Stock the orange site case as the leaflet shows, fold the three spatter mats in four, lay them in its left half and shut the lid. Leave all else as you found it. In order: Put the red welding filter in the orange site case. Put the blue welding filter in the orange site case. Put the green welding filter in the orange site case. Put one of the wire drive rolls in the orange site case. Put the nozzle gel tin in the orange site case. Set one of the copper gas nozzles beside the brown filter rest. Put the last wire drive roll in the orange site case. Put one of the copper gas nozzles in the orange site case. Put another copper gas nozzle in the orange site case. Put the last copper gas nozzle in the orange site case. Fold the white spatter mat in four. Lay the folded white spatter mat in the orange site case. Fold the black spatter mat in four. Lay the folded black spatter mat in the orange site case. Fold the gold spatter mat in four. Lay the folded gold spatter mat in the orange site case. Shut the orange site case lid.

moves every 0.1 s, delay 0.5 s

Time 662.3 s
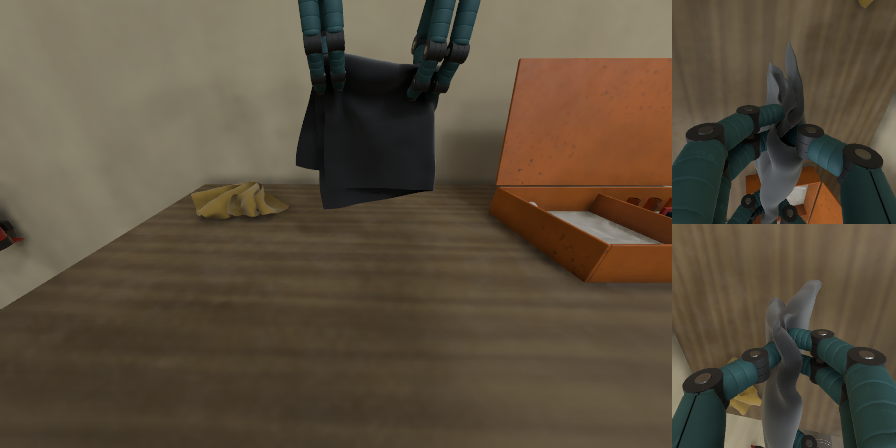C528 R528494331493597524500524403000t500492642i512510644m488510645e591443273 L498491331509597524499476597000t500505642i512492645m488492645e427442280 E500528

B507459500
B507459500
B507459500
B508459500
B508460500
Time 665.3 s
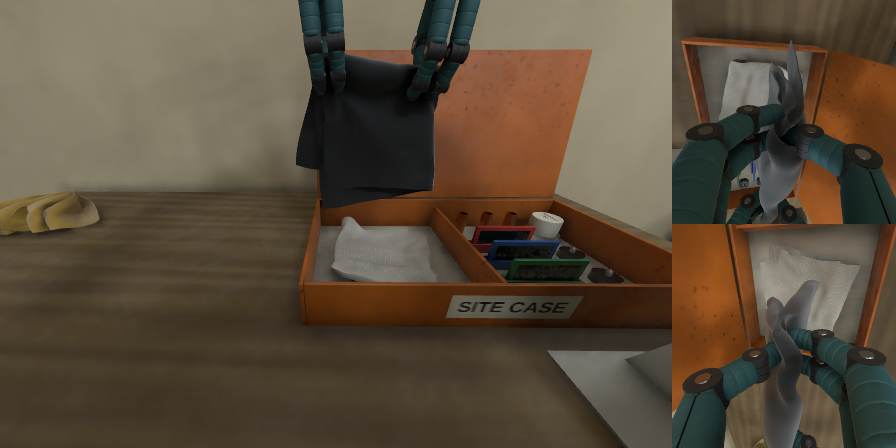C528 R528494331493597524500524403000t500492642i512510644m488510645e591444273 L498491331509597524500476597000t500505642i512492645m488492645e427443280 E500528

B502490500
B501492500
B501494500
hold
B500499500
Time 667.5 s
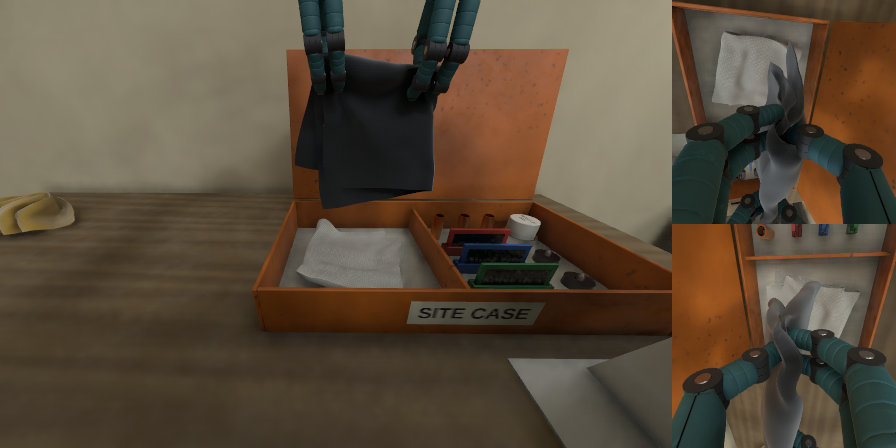C528 R528494331493597524500524403000t500492642i512510644m488510645e591443273 L498491331509597524499476597000t500505642i512492645m488492645e427443280 E500528

R499505523501496500500 L499505521501497500500
R499505523501496500500 L499506521501496500500
R499506522501496500500 L499508519501496500500
R499509521502497500500 L499511517502497500500
R499513518502497500500 L500515514502497500500
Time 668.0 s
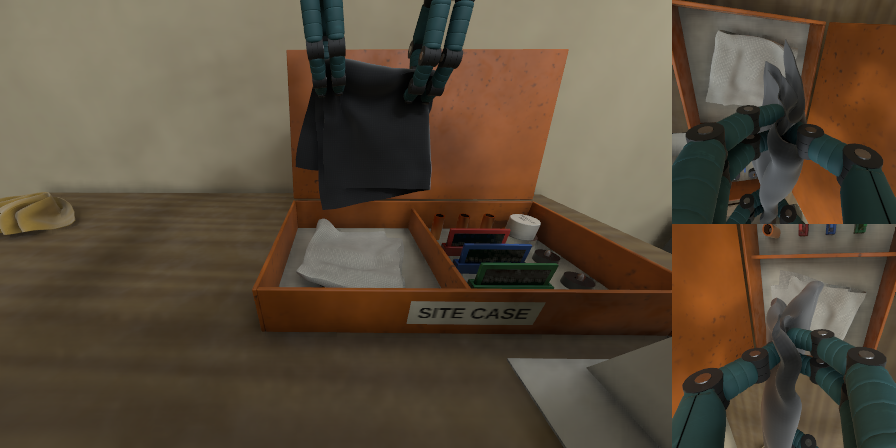C528 R528494335492597524502524403000t500492642i512510644m488510645e589445275 L498492335508596525497475597000t500505642i512492645m488492645e429443281 E500528

R499517515502497500500 L500518511502497500500
R500519514502497500500 L500519509502497500500
R500520513502497500500 L500519509502497499500
R500520512502497500500e494508503 L500520508501497499500
R500521510502497500500 L501521506501497500500
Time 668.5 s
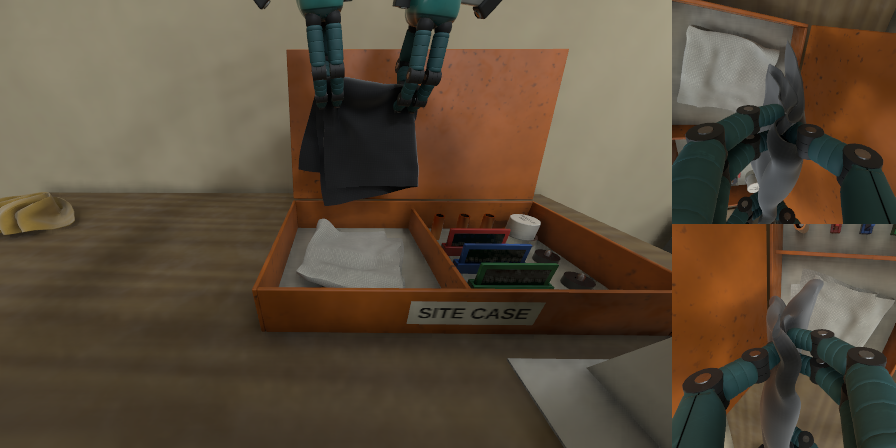C528 R527498348491597524509525404000t500492642i512510644m488510645e582449278 L497497346506596527491474596000t500505642i512492645m488492645e436447282 E500528

R500522507501497500500 L501521503501497500500
R500523503500497500500 L500521500501497500500
R499523501501497500500 L500522497500497500500
R500523499501498500500 L500521496500497500500
R500523494 L500521493
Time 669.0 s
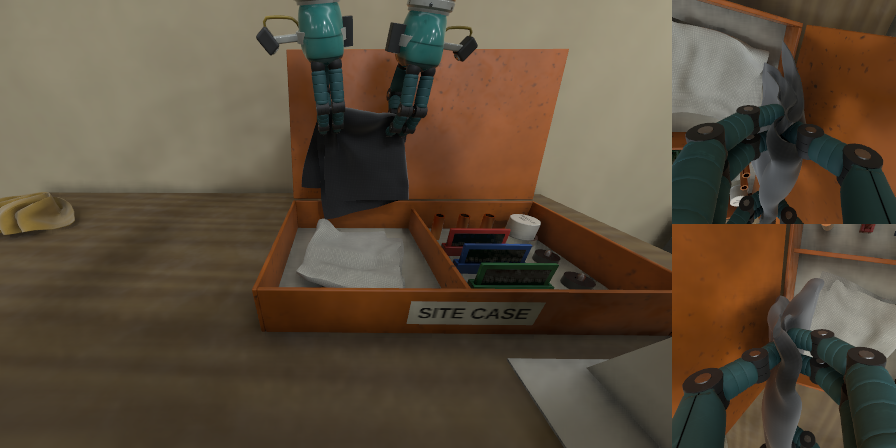C528 R527507355489596526514528405000t500492642i512510644m488510645e578455281 L497506351506595530486471595000t500505642i512492645m488492645e438453283 E500528

R500522491 L500520492
R501520488 L500519490500501500500
R500519485499501500500 L500519488
R500518483499502500500 L500517487500502500500
R501516482499503500500e510502497 L500516485499503500500
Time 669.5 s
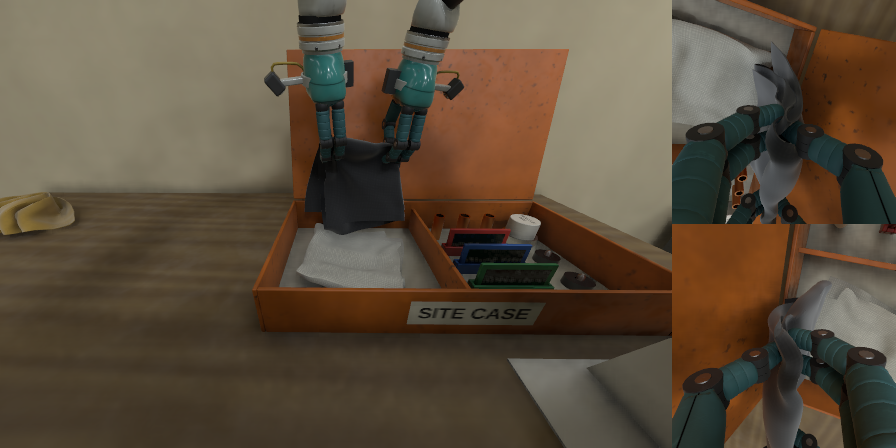C528 R527521357488596527519529406000t500492642i512510644m488510645e578462281 L497519351504595531480471594000t500505642i512492645m488492645e438458284 E500528

R501515481499503500500e510501497 L499515484
R500515481499502500500e510503497 L499514484499502500500
R501516480498502500500 L499515483498503500500
R500513482498503500500 L500514484498503500500
R500507490 L500508491
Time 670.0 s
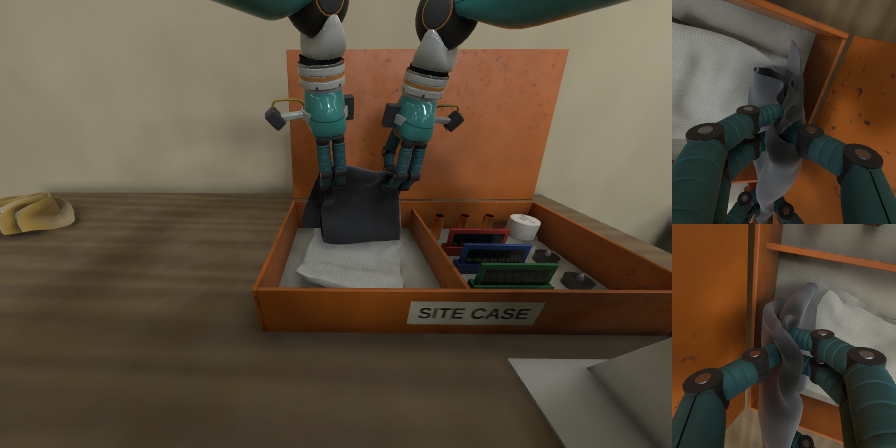C528 R527532350489596527518529406000t500492642i512510644m488510645e583466280 L497529346504595531482470594000t500505642i512492645m488492645e434463284 E500528

R500503496
L500500500
hold
R500501499 L500501498
R500506492499501500500 L500506493500501500500
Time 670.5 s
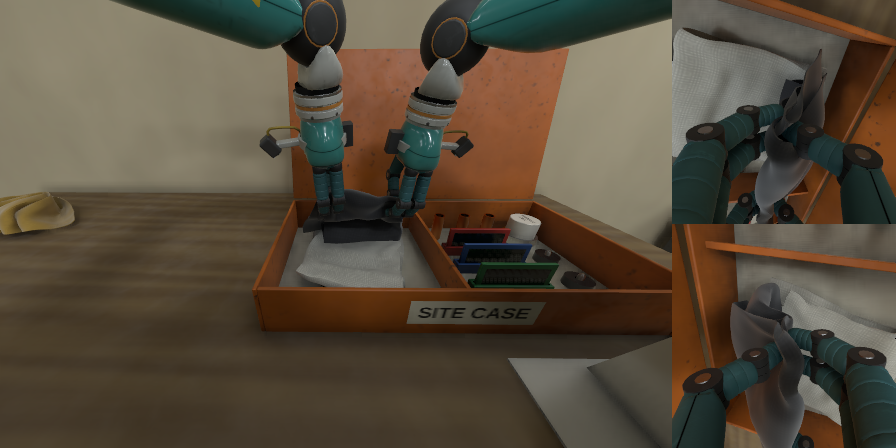C528 R527539340490596525513527405000t500492642i512510644m488510645e588468278 L497537337506596528486473595000t500505642i512492645m488492645e430465284 E500528

R501511484499502500500 L499511487499503500500
R501514480499503500500 L500514483498503500500
R500514480499503500500 L500514482498503500500
R500514480498503500500 L500514483499503500500
R500513480498503500500 L499513483499503500500
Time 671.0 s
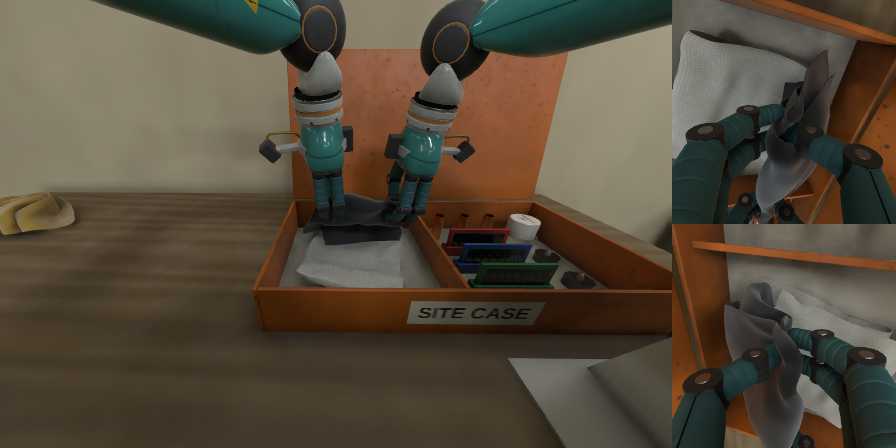C528 R527541338490596525513526404000t500492642i512510644m488510645e589468278 L497538335506596528487473595000t500505642i512492645m488492645e429466284 E500528

R500512479498504500500 L499513482498504500500
R501512479498504500500 L500512483498504500500
R501511482498503500500 L500511484498503500500
R500509485498502500500 L500509487498503500500
R500507488498502500500 L500507490
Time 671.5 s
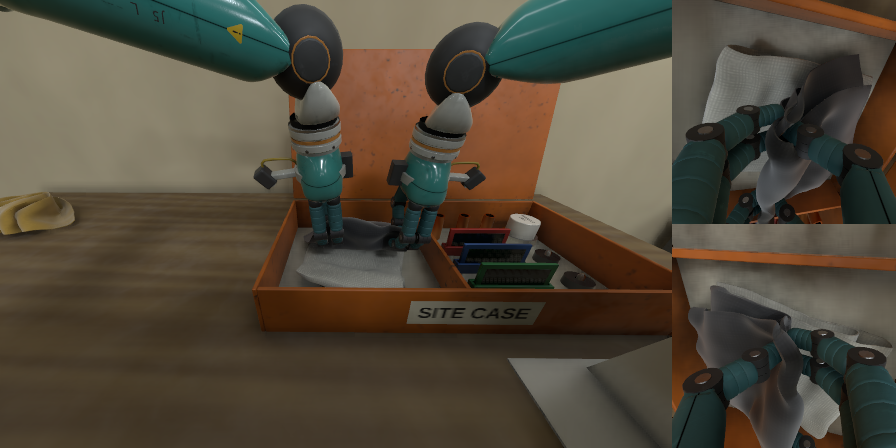C528 R527548328491597523507524403000t500492642i512510644m488510645e592471276 L497546326507596525492475597000t500505642i512492645m488492645e426469283 E500528

R500505492 L500505493499501500500
R500502496 L500503496
hold
hold
R500500500
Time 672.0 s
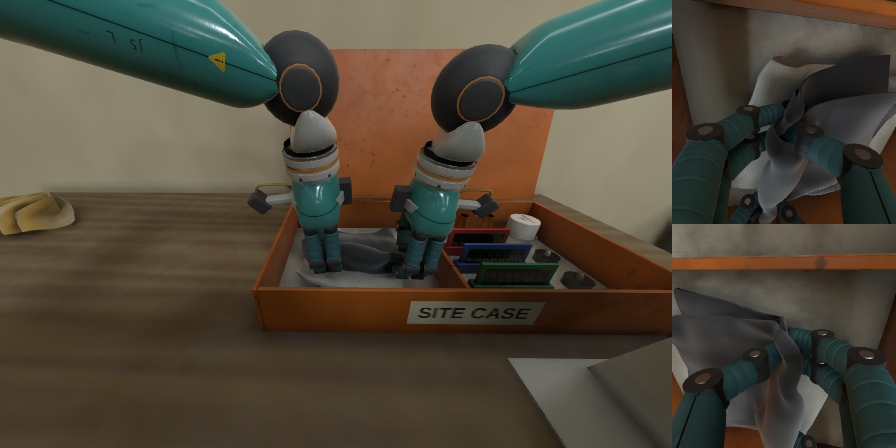C528 R527554318492598521502521402000t500492642i512510644m488510645e595474275 L497551318509597522499478598000t500505642i512492645m488492645e424472282 E500528

Ri500485494 Lt500483491
Rt500510495i500492497m500491496 Lt500492495i500509496m500508496
Rt500494501i500505501m500505500 Lt500508501i500494500m500493500
Rt500482503i500515502m500515502 Lt500520504i500484502m500483502
Rt500480503i500517502m500517502 Lt500522504i500482502m500482502
Ri500512501 Lt500515502
Rt500494500m500505500 Li500494500m500494500
Rt500499500 Lt500501500m500498500
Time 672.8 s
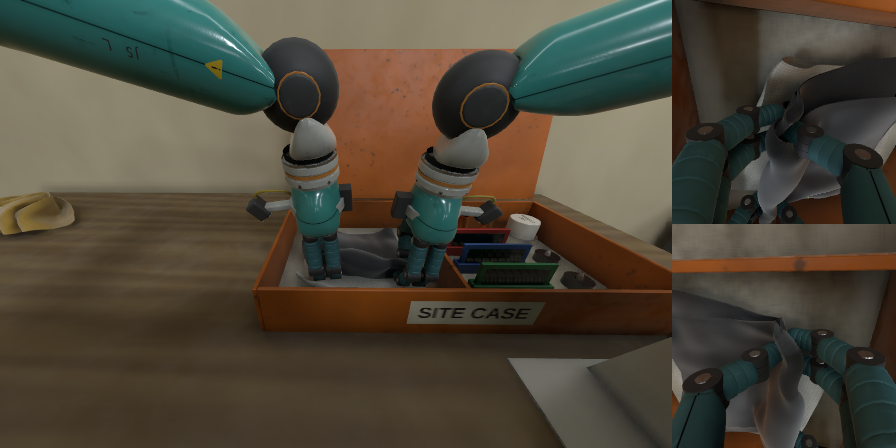C528 R527555316492598520501520402001t500492643i512510645m488510645e595474274 L497553316509597521499479598000t500506642i512492645m488492645e423473282 E500528

hold
hold
R500495500e499493501 L500495500
R500489500t500499500i500501500m500501500 L500489500t500501500i500499500
R500483500 L500483500
R500480499m500502500 L500480500500501500500i500499500m500499500e498485500
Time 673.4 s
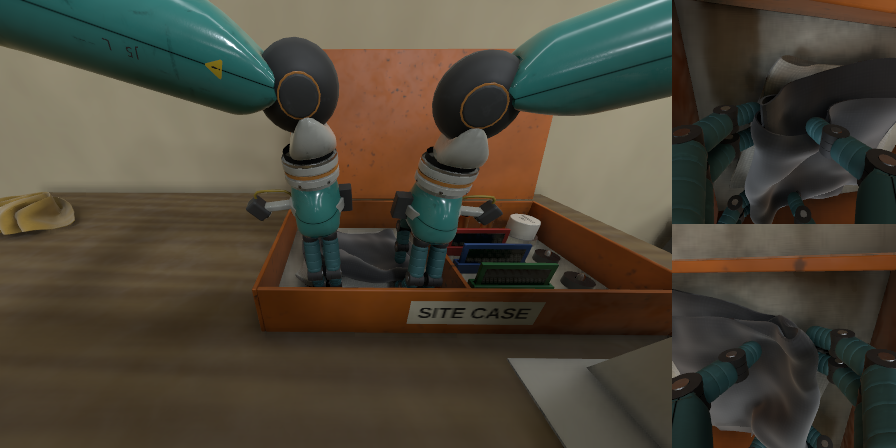C528 R527555316492598520501520402036t500473645i512526647m488526646e595474274 L497552316509597521499479598036t500527645i512474646m488474647e423473282 E500528

R501477501t500499500m500501500 L500477501t500501500i500499500
R501477502i500501500m500501500 L499477502
R501478503 L499478503m500499500
R502479504 L498478505
R502478507 L497478506
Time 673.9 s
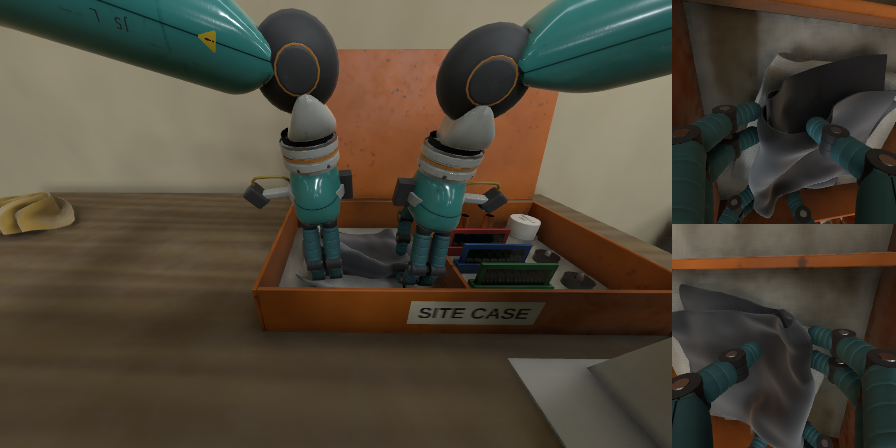C528 R527549316492598520501520402037t500472645i512527647m488526646e596471274 L497547316509597521499479598037t500528645i512474646m488474647e423470282 E500528

R503479508 L497478507
R503479509 L497479509
R503479509 L497480509
R504482508 L497482509
R503485507 L497485507
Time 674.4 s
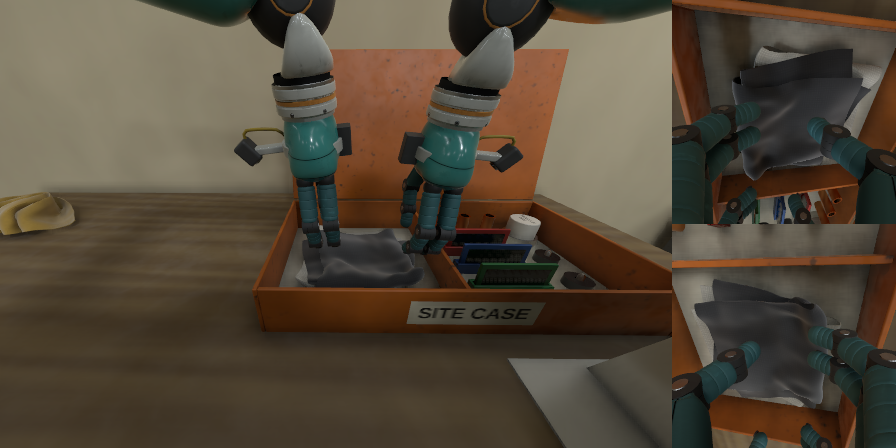C528 R528537318492598520501520402039t500472645i512528647m488527646e597465274 L496535318509597521500479598039t500528645i512473646m488473647e421463282 E500528

R502489506 L498489505
R502492504 L499491504
R501496502
hold
hold
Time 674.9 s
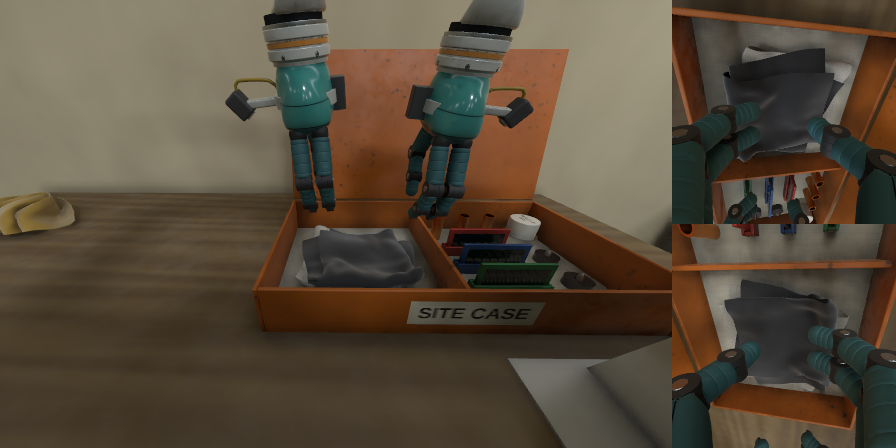C528 R530526322492598520501520402039t500471645i512528647m488527646e597459273 L494524323509597521500479598039t500528645i512473646m488472647e420457281 E500528

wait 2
L498503503501500498500t500498500i500501500m500502500
L497507507502499496500t500493499i500505499m500505499
L496512511503499495500t500495500i500505500m500505500
L495515513503499494500t500496500m500505500
L494516514504499493500t500496501i500504501m500504501
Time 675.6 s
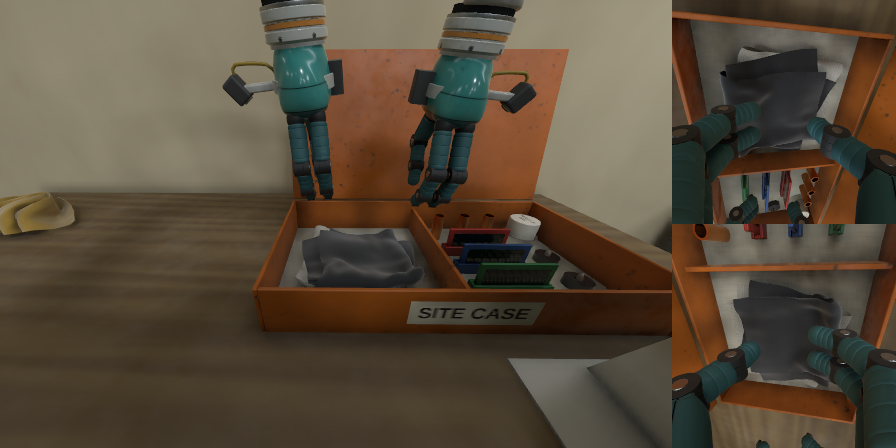C528 R530524324492598520501520402039t500471645i512528647m488527646e597458273 L494521324509597521500479598039t500528645i512473646m488472647e420456281 E500528

R500499500 L494516515504499492500t500496500i500508500m500508500
L494516515504499492500t500495500i500505500m500505500
L495516514504499492500t500495500i500505500m500506500
L495516513504499493500t500495500i500505500m500505500
L495517513504498494500t500495500i500505500m500505500
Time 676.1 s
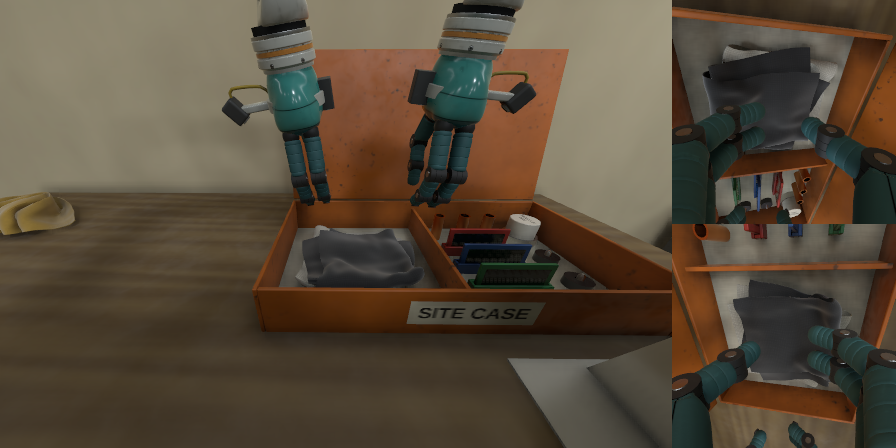C528 R530524324492598520501520402039t500471645i512528647m488527646e597458273 L493526328515596524497476597029t500523645i512477646m488477646e417460281 E500528

L496519511503499495500t500495500i500505500m500506500
L498521509t500495500i500505500m500506500e501511500
L500522507501500499500t500495500i500505500m500506500
L500523505t500495500i500505500m500506500
R500500500 L500521504t500495500i500505500
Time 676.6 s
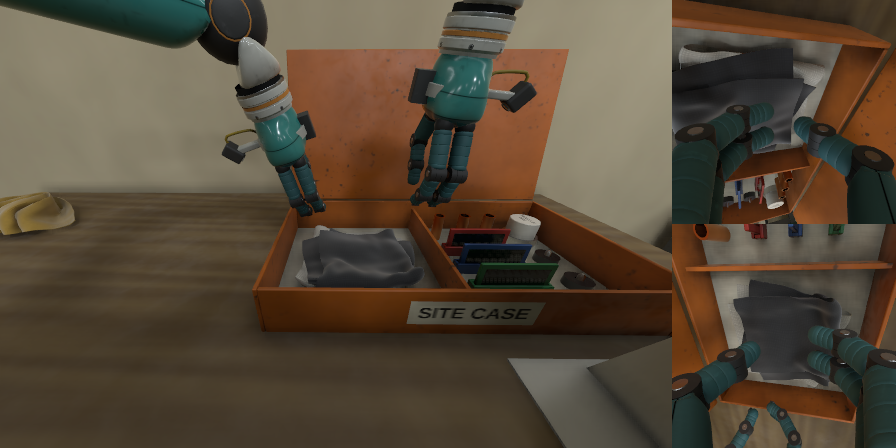C528 R530523324492598520501520402039t500471645i512528647m488527646e597458273 L490535336528591531491470595014t500516645i512484647m488485647e411468279 E500528

L500517503t500495498i500504498m500504498
L499514502t500488494i500510495m500510495
L500510502t500480488i500516492m500517491
Lt500479488i500516492m500517491
L500501500t500487493i500510496m500512495
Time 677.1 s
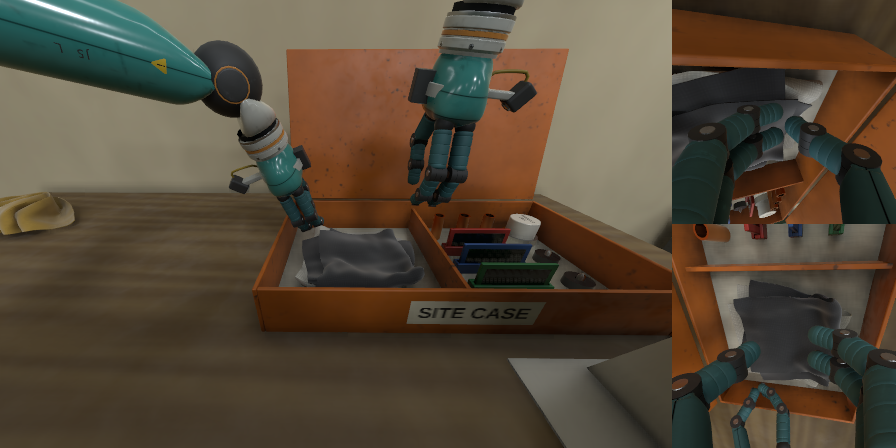C528 R530523324492598520501520402039t500471645i512528647m488527646e597458273 L489546341532588534489468594000t500509645i512492647m488493647e411475278 E500528

Lt500494497i500504499m500506498
Lt500501500i500499501m500501500
Lt500502501i500499501m500499500
L500501500t500501500i500499500
hold
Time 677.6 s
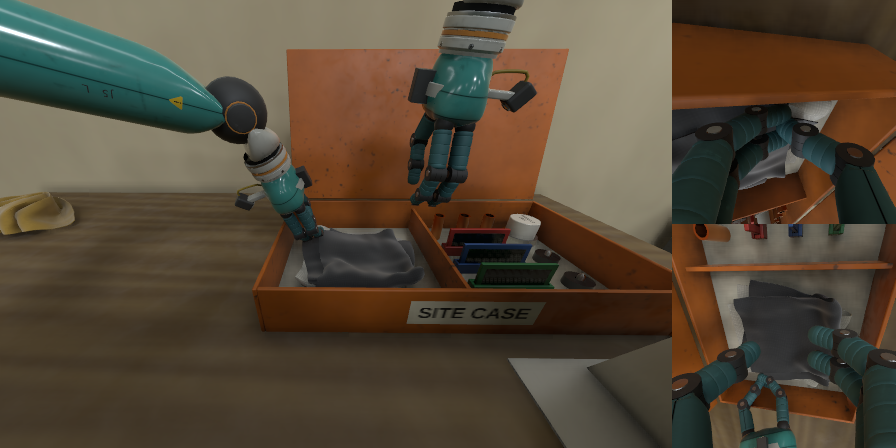C528 R530523324492598520501520402039t500471645i512528647m488527646e597458273 L489552342532588534489468594000t500502643i512498644m488498645e413479279 E500528

L500502500
L500502500
L500502500m500501500
hold
L500501500
L500502500
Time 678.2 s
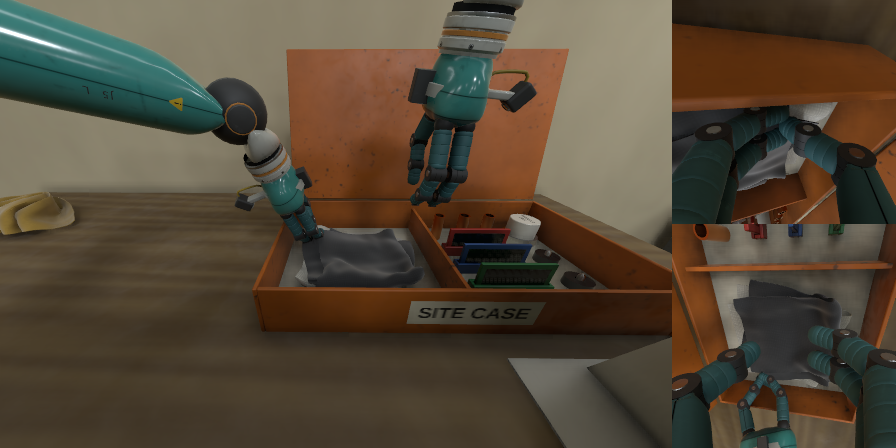C528 R530523324492598520501520402039t500471645i512528647m488527646e597458273 L489553342532588534489468594000t500505644i512496646m488496646e413479279 E500528

L500502500i500501500
Lm500501499
L500501500t500491495i500507497m500508496
L500502500t500482490i500514493m500515492
L500502500t500477487i500517491m500519490
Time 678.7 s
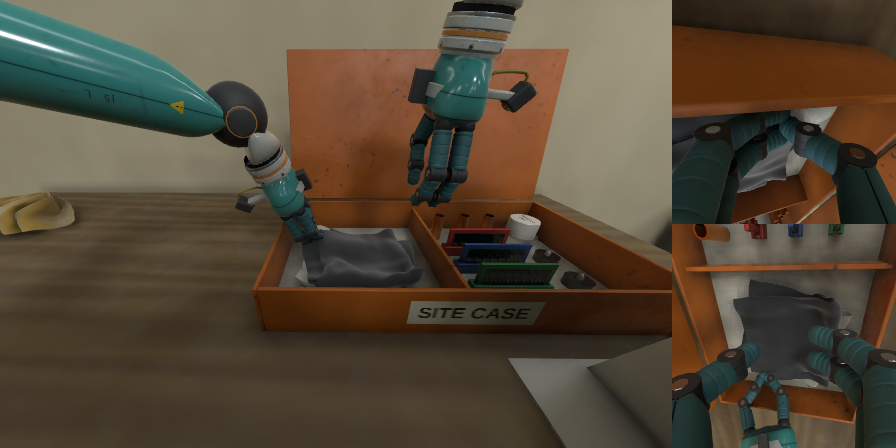C528 R530523324492598520501520402039t500471645i512528647m488527646e597458273 L489553342532588534489468594000t500505644i512496646m488497646e413480279 E500528

L500501500t500479487i500516491
L500501500t500481488
L500502500
hold
L500501500
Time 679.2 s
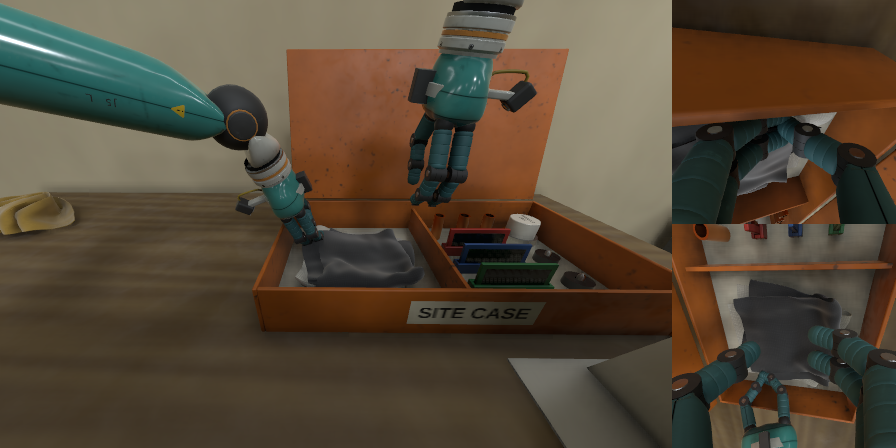C528 R530523324492598520501520402039t500471645i512528647m488527646e597458273 L489554342532588534489468594000t500503643i512498645m488498645e413480278 E500528

L500501500
L500502500
hold
L501501500
L501502500
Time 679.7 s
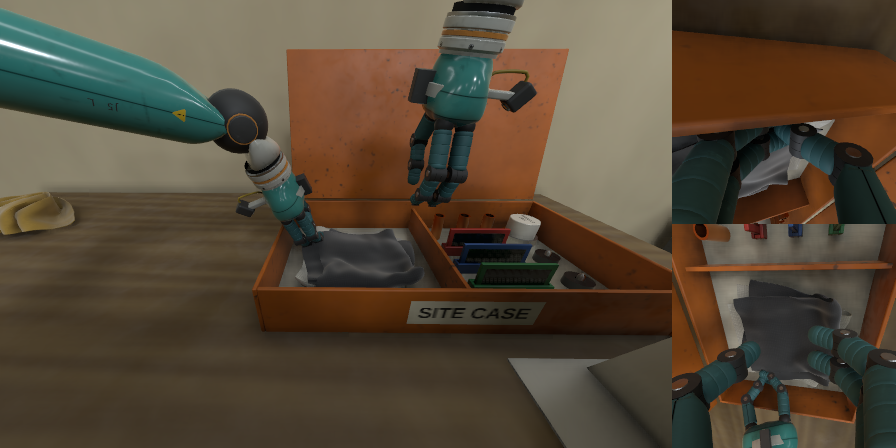C528 R530523324492598520501520402039t500471645i512528647m488527646e597458273 L489555342532588534489468594000t500501643i512498645m488499645e413481278 E500528

L500502500
L500500500
L500499500
hold
hold
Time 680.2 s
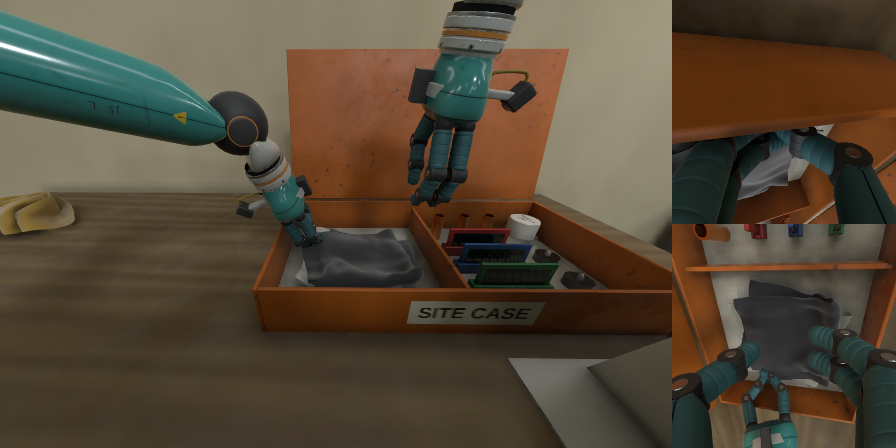C528 R530523324492598520501520402039t500471645i512528647m488527646e597458273 L489556342532588534489468594000t500501643i512499645m488499645e413481278 E500528

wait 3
L502500502
L503500504
L504500504
L504500505
L504500505
L504500504
